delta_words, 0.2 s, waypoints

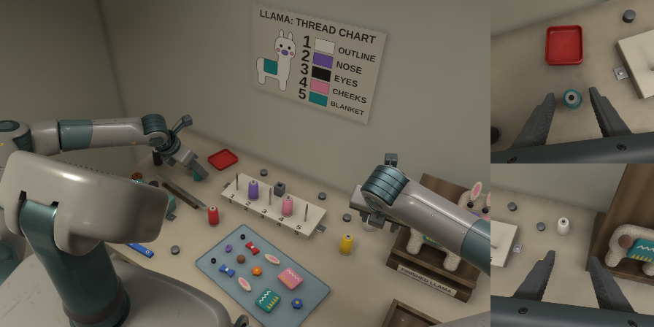R 317 770 671, 24 87 44, 88 0 -48, 57. L -160 881 989, 34 87 36, 73 0 -69, 56. Base. Camera 921, -1 65 76, 100 1 0

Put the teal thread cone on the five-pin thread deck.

R right 0 L right 2 down 4 away 2 tipaway 0 B500500500
